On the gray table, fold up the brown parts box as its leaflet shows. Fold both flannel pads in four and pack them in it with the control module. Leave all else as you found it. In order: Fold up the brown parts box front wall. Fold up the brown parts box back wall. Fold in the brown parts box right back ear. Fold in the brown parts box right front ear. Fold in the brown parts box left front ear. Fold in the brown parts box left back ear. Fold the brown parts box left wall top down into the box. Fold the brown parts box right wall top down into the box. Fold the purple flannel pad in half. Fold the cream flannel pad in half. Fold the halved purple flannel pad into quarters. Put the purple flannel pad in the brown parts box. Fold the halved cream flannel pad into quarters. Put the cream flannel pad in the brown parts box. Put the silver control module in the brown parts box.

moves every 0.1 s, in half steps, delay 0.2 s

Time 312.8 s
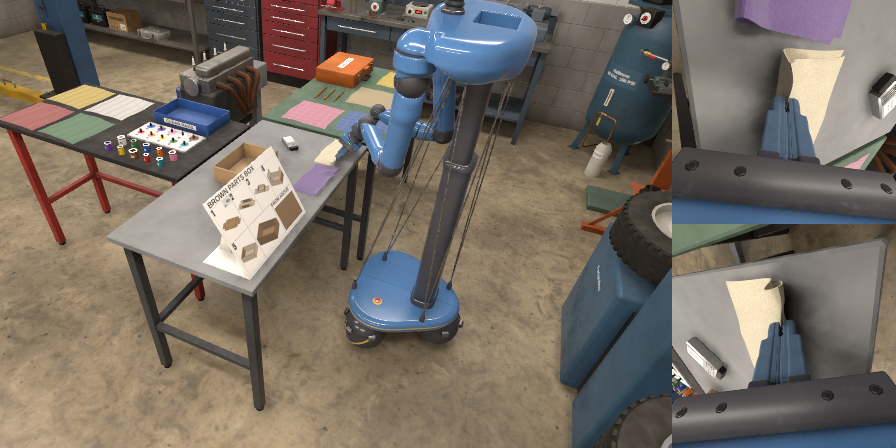C539 R536766748450584522576555466002e634719696 L521766714450584522423445534002e569719624

R517508493503500503500 L516508491
R506500498503500501520 L507502495500500500520
R502498499 L504498499
R504496499500500500526 L504494499500500500526
R509490496 L507490497
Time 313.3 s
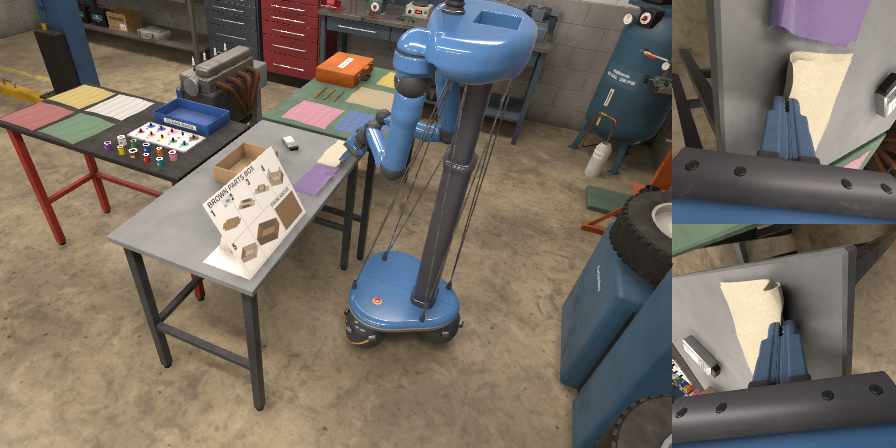C539 R540768746447582524575558467002e640717693 L525768712448582523425443533005e571720620

R515482494499500498521 L513482495500500500508
R518472491497500497500 L519472493499500496500
R520466490495500493506 L520466490496500491506
R515460494494500485500 L515460494494500485500
R506458498492500480500 L507456497490500480500
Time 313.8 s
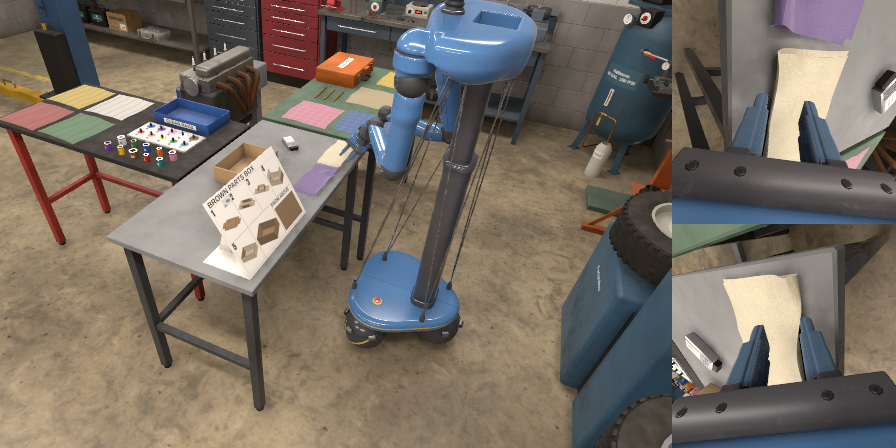C539 R543764745448583523575556466034e642716691 L528764711448583523425444533034e571720618

R500472500494500485500 L502472499492500486500
L498492501
hold
L502498499
hold
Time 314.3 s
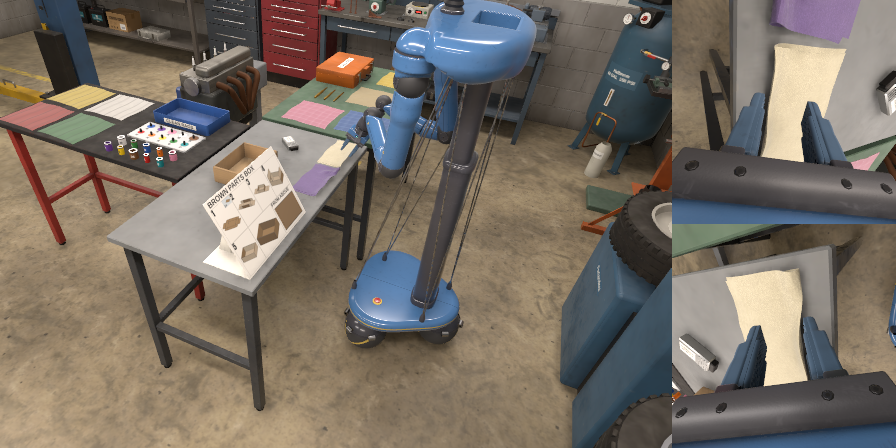C539 R545756744458589519581546464040e638717694 L530756710459589518419455536040e570720622

hold
R501486513497504499506 L489500489504486494500
R502472525495506498512 L480498476506472489503
R502468527495506498500 L475494471507468486500
R502466525497506497518 L478494472508468488505
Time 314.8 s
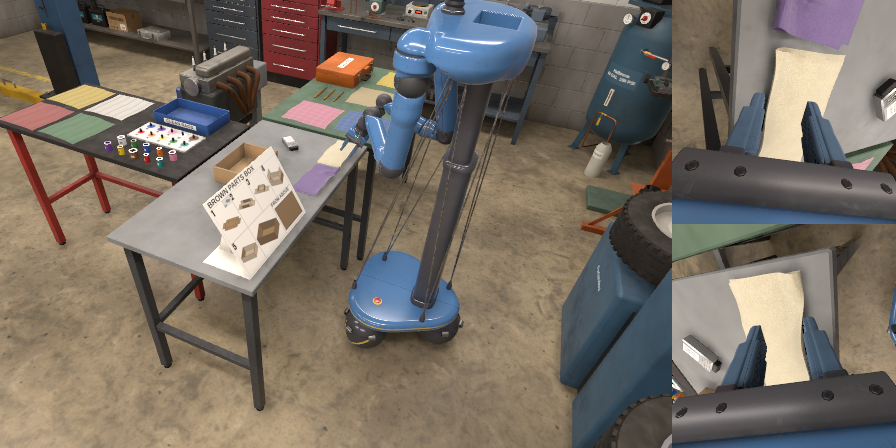C539 R546754746459589518581545462040e637718694 L529756708460590517415456529040e570720622

R502466527497508497500 L478494472508468488500
R504468526497508497524 L478494472507468486500
R502468527497506497500 L479496474507470486500
R502468527495506498527 L479496474506470489503
R502468527496508500500 L478494472506468489500
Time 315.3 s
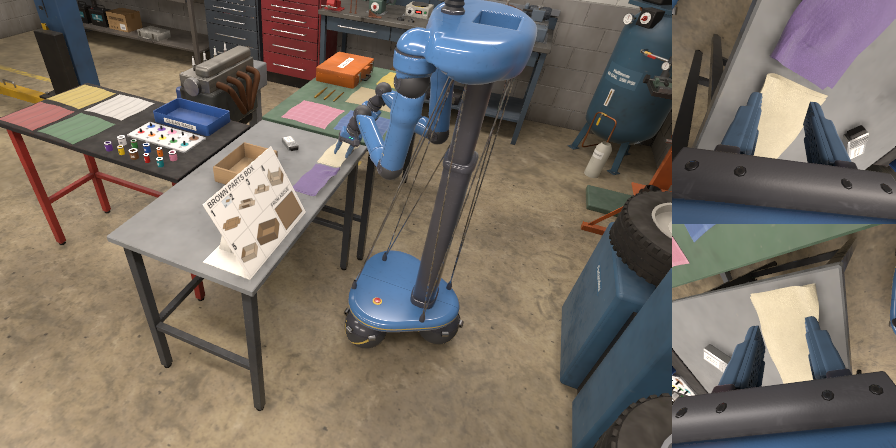C539 R546745753462591517579541455051e629720697 L523755700467594513406467498045e568720620

R502468527497508499505 L480494471507468486500
R502466525497506497500 L478494472508468488500
R502466525495506498506 L478496472506468489500
R502468527495508498500 L478502472504468488500
R502468527497508497506 L475506471502468488503
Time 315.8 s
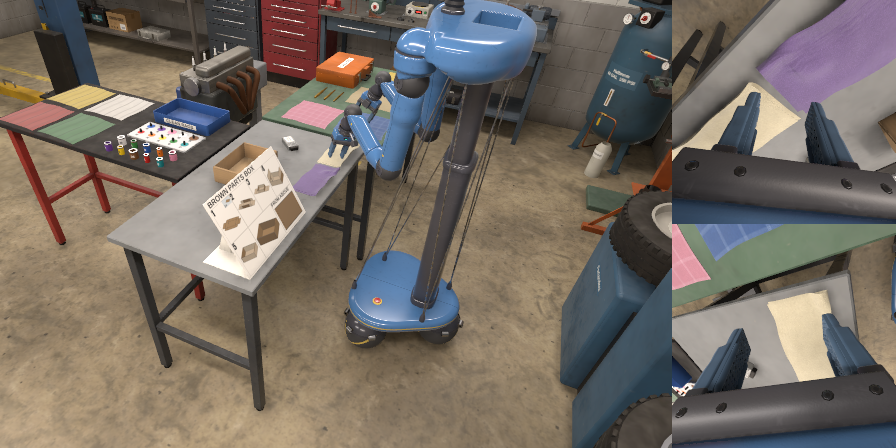C539 R547736761465592516577538448081e620721703 L516753693475596511408479468048e567720619

R502468527497506497500 L473510470501466491500
R502468527497506497506 L473510470501466491500
R502472525497506499500 L475508469501468491500
R502484514498504501500 L476506473501470491500
R501496504 L485504484500480496500
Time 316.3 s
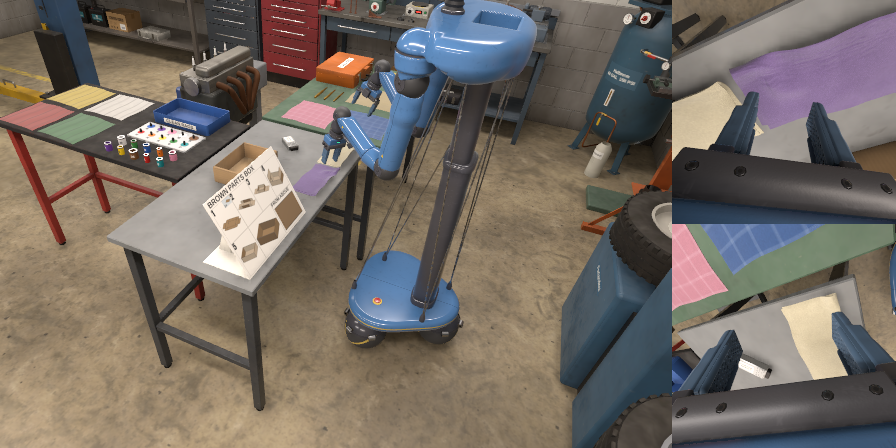C539 R547727768468593515574535442094e611721712 L509755685482598506421489440051e565720619

hold
L501500497500500500500
hold
L499500498500498500500
L487506488500486496500
